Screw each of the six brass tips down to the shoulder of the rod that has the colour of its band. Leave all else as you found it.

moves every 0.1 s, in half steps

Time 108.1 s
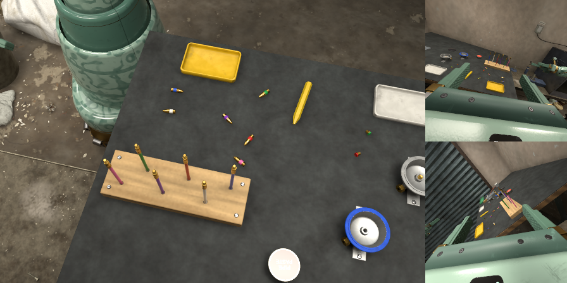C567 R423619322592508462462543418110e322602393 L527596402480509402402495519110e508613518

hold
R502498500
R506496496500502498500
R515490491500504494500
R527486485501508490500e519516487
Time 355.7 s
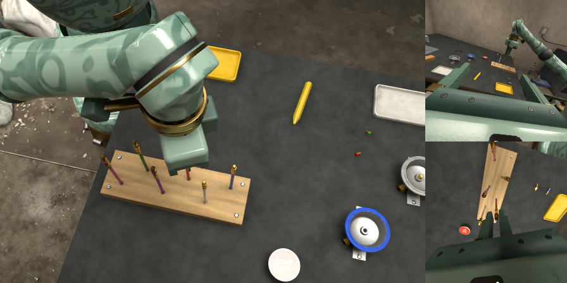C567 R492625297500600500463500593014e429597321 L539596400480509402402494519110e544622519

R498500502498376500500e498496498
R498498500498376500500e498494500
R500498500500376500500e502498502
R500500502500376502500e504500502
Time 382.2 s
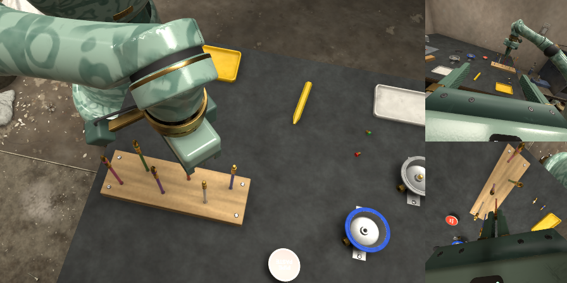C567 R492626297500600500454500589007e426586324 L539596400480509402402494519110e544622519

R498498500500624500500e498504500
R498498500500622498500e500500498
R498498500500624498500e498498500
R498498500502624498500e498496502
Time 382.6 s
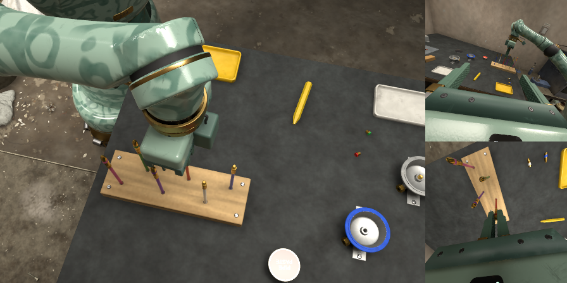C567 R492626297500600500540500592007e426586324 L539596400480509402402494519110e544622519

R498498500502622498500e498496502
R498498502500624500500e500498500
R498498502500624500500e500500498
R498498502500624498500e498498498
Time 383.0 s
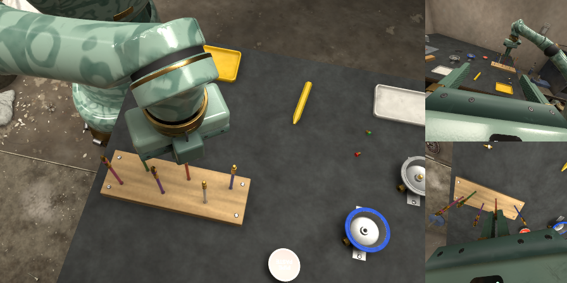C567 R492626297500600500596500526007e426585324 L539596400480509402402494519110e544623519

R498498502500624498500e498498498
R498498502502626498500
R498498502502624498500
R498498502500616498500
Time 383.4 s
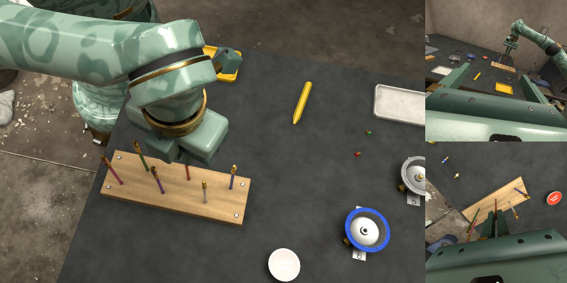C567 R492626297500600500581500441007e426583325 L539596400480509402402494519110e544622519

R498498502500574500500
R498498500500528500500
hold
hold
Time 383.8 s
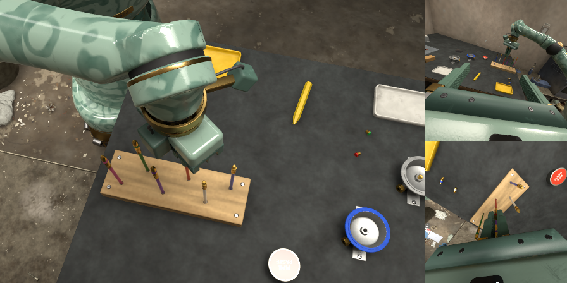C567 R492626297500600500566500424007e426581326 L539596400480509402402494519110e544622519

R498498502500450500507
R498498502500400500500
R500498502498376500500
R500500500498374500500
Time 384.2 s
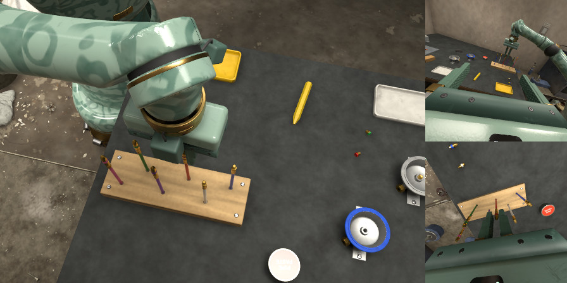C567 R492626297500600500598500482014e426585324 L539596400480509402402494519110e544622519

R500500500500378502500
R498498500500376502500
R500498502498376500500
R500500502498378500500
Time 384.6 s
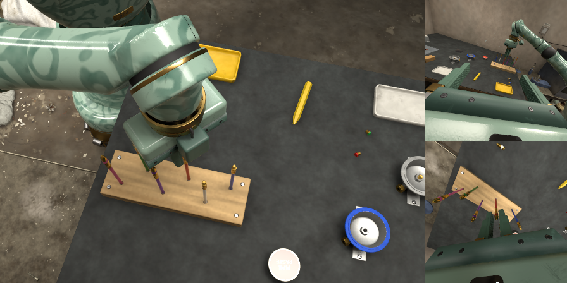C567 R492626297501600500575499566014e427591321 L539596400480509402402494519110e544622519

R498500502498378502500
R498500502500376502500e514534495
R500498502500376502500
R500500500498378500500e504512498
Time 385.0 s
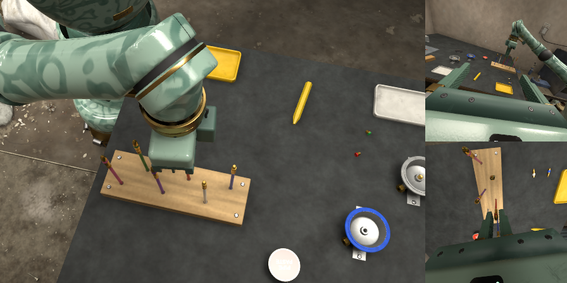C567 R492626297500600501507499600014e429597320 L539596400480509402402494519110e544622519

R500500500498376500500e500500500
R498498500498376500500e498494500
R498498502498376502500e502498500
R498498502498376502500e502500500
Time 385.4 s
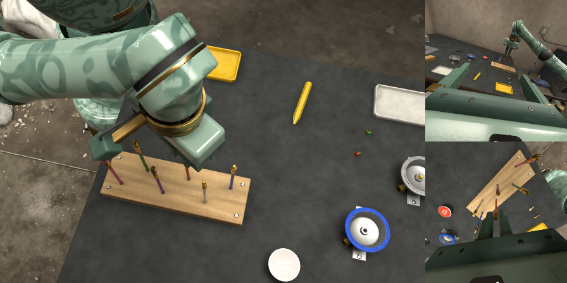C567 R492626297500600500420500560014e429597320 L539596400480509402402494519110e544622519

R500498502500374500500e504500500
R500498500500374500500e498500502
R498500500498376500500e500500498
R498500502498376500500e498500498
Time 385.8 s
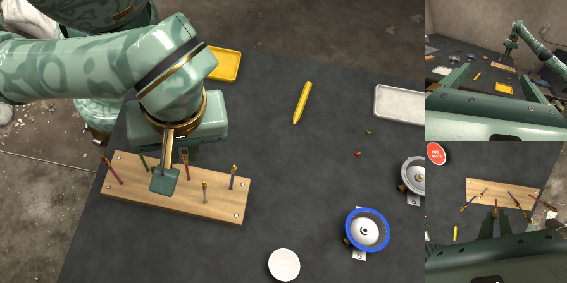C567 R492626297500600500401500484014e429597320 L539596400480509402402494519110e544622519

R500500500500378500500e502500500
R500498500500378500500e498498502
R500498502498376500500e498498500
R498498502498384500500
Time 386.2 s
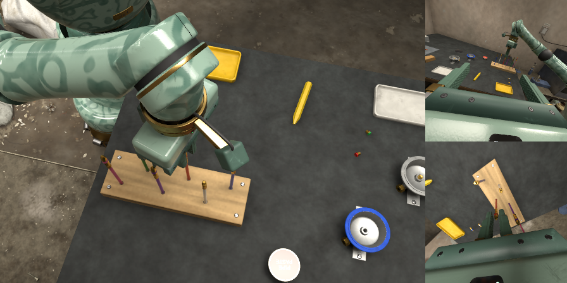C567 R492626297500600500460500409014e429597320 L539596400480509402402494519110e544622519

R498500500500426500500
R500500500500472500500e500500500
hold
hold
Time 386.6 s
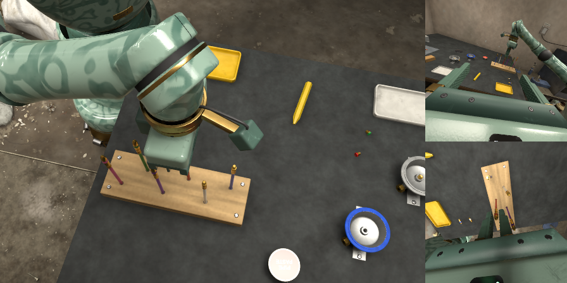C567 R492626297500600500481500402014e429598320 L539596400480509402402494519110e544622519

R498496500500550500495
R500496500500600498500
R500496500500622498497
R498496500500624498500
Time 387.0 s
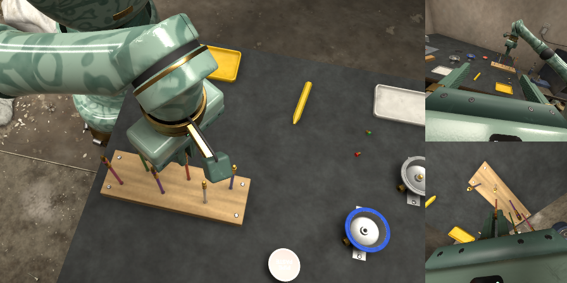C567 R492626297500600500424500435007e428594321 L539596400480509402402494519110e544622519

R498496500502622500500
R498498500502624500500
R498498500500624500500
R498498500500626500500
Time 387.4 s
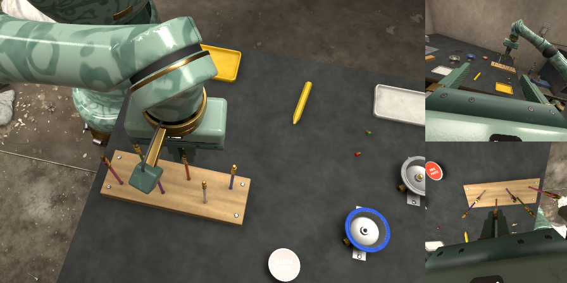C567 R492626297500600500402500519007e427589322 L539596400480509402402494519110e544622519

R498498500500626500500
R498498500500624500500e502490506
R498498500500622500500e502502500
R498498500500622500500e500504500
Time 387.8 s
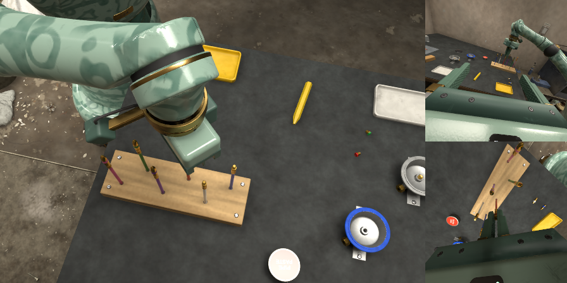C567 R492626297500600500445500583007e426586324 L539596400480509402402494519110e544622519

R498498500500622498500e498498500
R498498500500624498500e500500500
R498498500502622498500e500498500
R498498500502622500500e500502502
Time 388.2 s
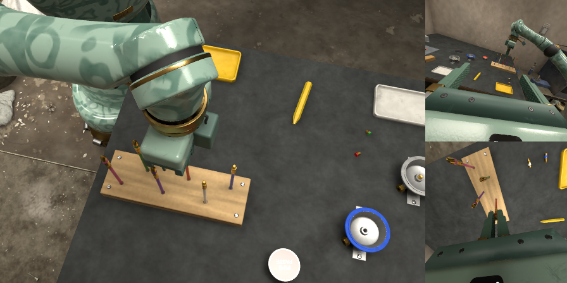C567 R492626297500600500540500592007e426586324 L539596400480509402402494519110e544622519

R498498500500624500500e500496502
R498498500500624498500e498496498
R498498500500624498500e498498498
R498498500502622498500e500500498
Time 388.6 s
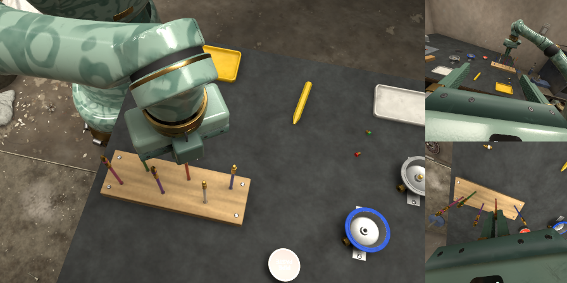C567 R492626297500600500597500525007e426586324 L539596400480509402402494519110e544623519

R498498500502622498500e500498498
R498498500500622498500e496496500
R498498500500624500500
R498498500500616500500
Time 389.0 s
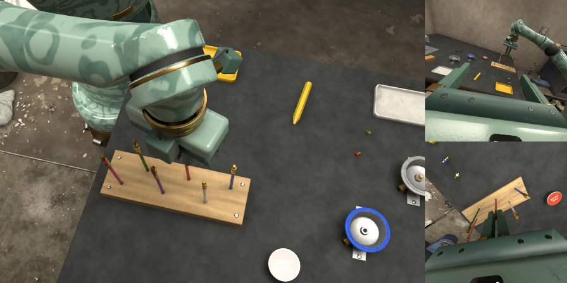C567 R492626297500600500581500441007e426584324 L539596400480509402402494519110e544622519

R498498500500576500500
hold
R498498500500504498500
hold
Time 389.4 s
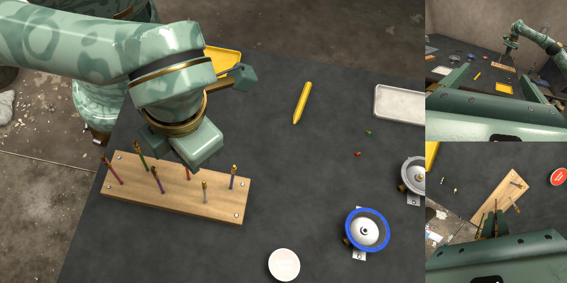C567 R492626297500600501565500424007e427582325 L539596400480509402402494519110e544622519

hold
R498498500498450500507
R498498500498400500500
R498498502500376500500
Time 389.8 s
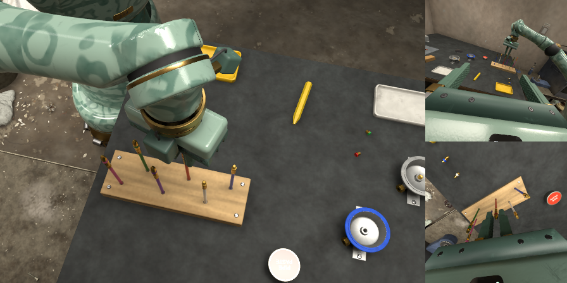C567 R492626296500600500592500461014e426584324 L539596400480509402402494519110e544622519

R500498502500376502500
R500500502498376502500
R500500502498376500500
R498500500500376500500
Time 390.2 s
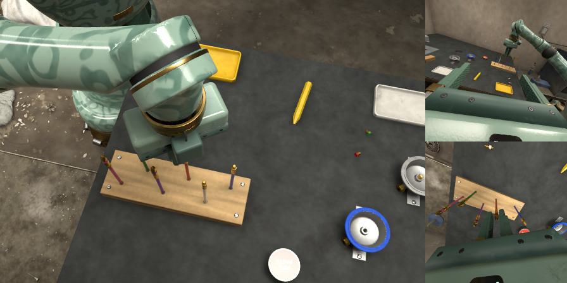C567 R492626297500600500588500548014e427590322 L539596400480509402402494519110e544622519

R500498500500378502500
R500500502498376502500
R500500502498376500500
R498500500500376500500
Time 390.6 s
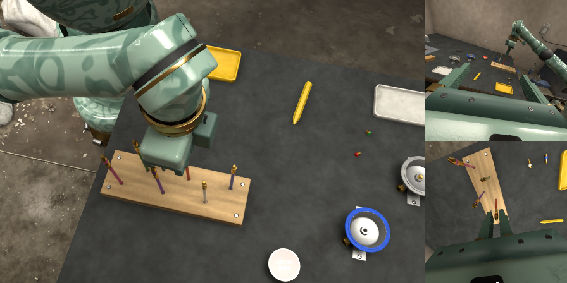C567 R492626297500600500528500596014e428596320 L539596400480509402402494519110e544622519

R500498500498378502500e508510500
R500498502498376502500e502498502
R498498502498376500500e500496498
R498500502500378500500e496500500
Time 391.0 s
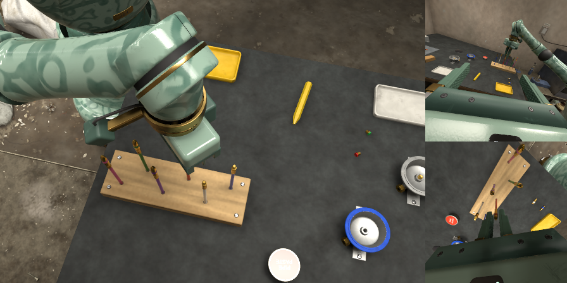C567 R492626297500600500434500575014e429597320 L539596400480509402402494519110e544622519

R498500500500378500500e498498500
R500498500498376500500e500500500
R500498502498376500500e498498500
R500500502498376502500
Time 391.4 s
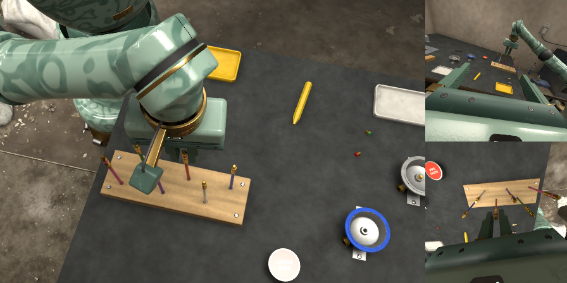C567 R492626297500600500400500496014e429597320 L539596400480509402402494519110e544622519

R498498500498376500500e500502498
R500498500500378500500e496496502
R498496500498376500500e496494500
R500498502498376500500e498500500
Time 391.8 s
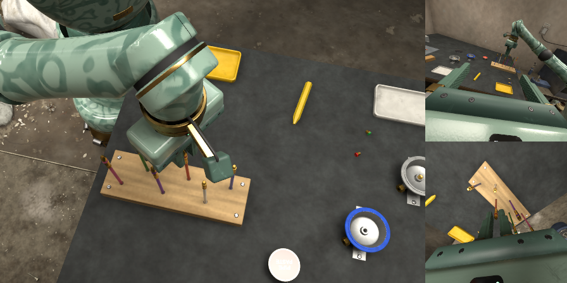C567 R492626297500600500440500420014e429597320 L539596400480509402402494519110e544622519

R498500500500384500500e498502500
R498500500500424500500
R500500502500470500500
R500498502
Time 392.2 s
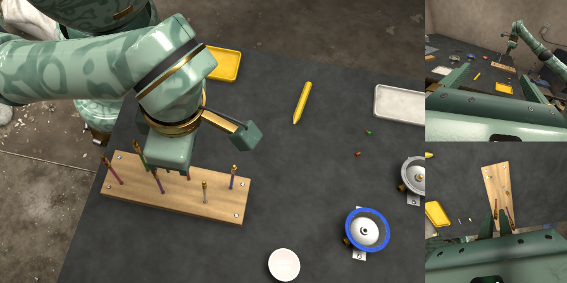C567 R492626297500600500482500402014e429598320 L539596400480509402402494519110e544622519

hold
R498498500500510500495
R498498500500550500500
R500498500500596500497
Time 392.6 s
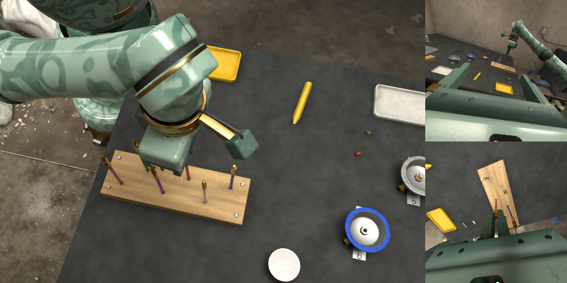C567 R492626297500600500468500405008e429597320 L539596400480509402402494519110e544622519

R500498500500620500500
R500498500500622500500
R498498500500624500500
R498498500500626500500
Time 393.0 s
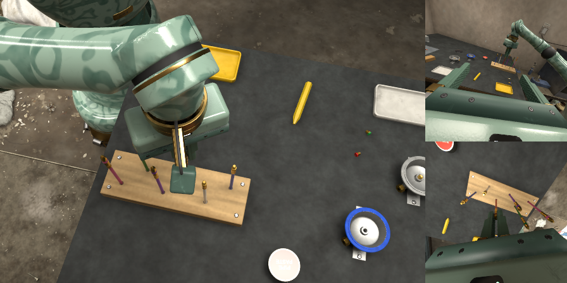C567 R492626297500600500403500475007e427591322 L539596400480509402402494519110e544622519

R498498500500622498500e495464510
R498498498500624498500
R498498498500624500500e502490506
R498498500502624500500
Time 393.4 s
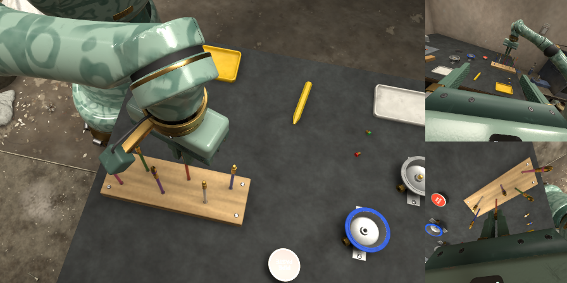C567 R492626297500600500420500559007e426586324 L539596400480509402402494519110e544622519

R498498500500624500500e500502502
R498498500500624500500e500504500
R498498500500622498500e498502498
R498498500500622498500e496500500
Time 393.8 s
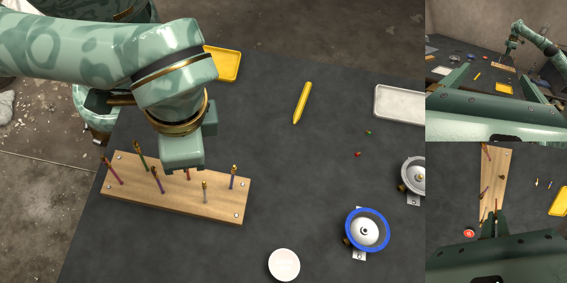C567 R492626297500600500497500600007e426586324 L539596400480509402402494519110e544622519

R498498500500624498500e502500498
R498498500500624500500e502502500
R498498500502624500500
R498498500502622498500e496492502
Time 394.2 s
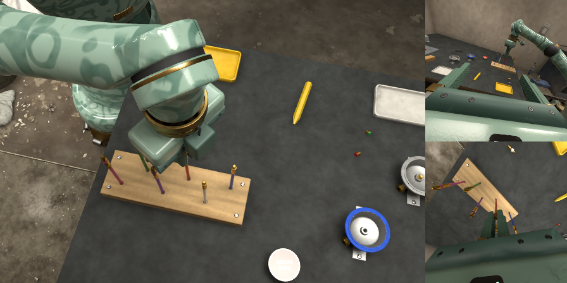C567 R492626297500600501576500565007e427586324 L539596400480509402402494519110e544622519

R498498500500624498500e494498498
R498498500500624500500e498502498
R498498500500624500500e500500498
R498500500500624498500
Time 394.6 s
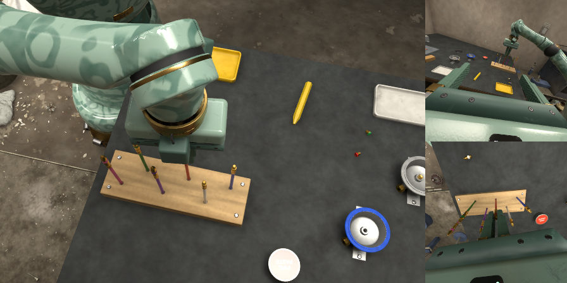C567 R492626297500600500600500492007e427585324 L539596400480509402402494519110e544622519

R498500500500622498500
R498500500500614500500
R498500500500574500500
hold
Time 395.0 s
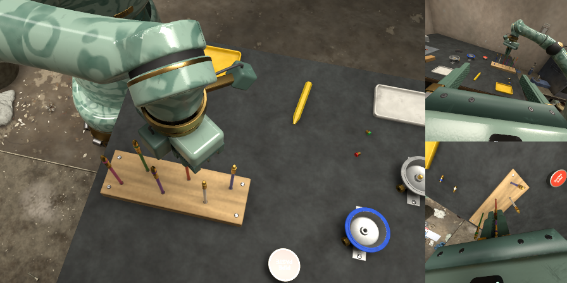C567 R492626297500600500566500425007e426582326 L539596400480509402402494519110e544622519

hold
R500498500500500500500
hold
hold
